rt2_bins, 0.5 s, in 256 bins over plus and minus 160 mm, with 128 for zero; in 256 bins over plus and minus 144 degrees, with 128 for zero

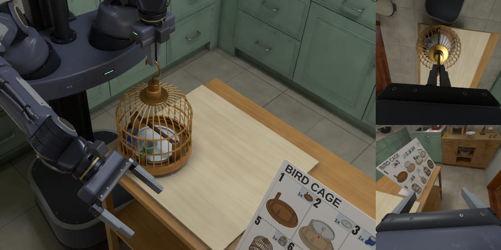R 827 -189 314, 75 43 -50, 50 -87 0, 110. L 470 58 358, 1 0 -100, -20 98 -1, 5. Base. Camera 1328 -453 1115, -57 42 -71, 57 82 3

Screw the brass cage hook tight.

0 128 128 128 128 128 128 0 128 128 128 128 128 124 255 128 128 128
